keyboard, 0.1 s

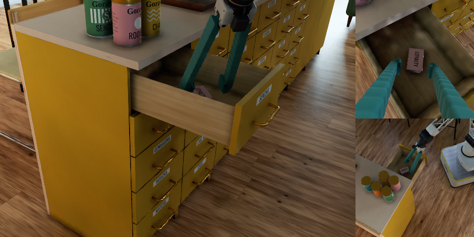R 103 486 972, -13 90 42, 96 0 29, 90. Camera 575, 2 53 85, 100 -4 0

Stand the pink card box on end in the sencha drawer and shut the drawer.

> a2 f11 w5
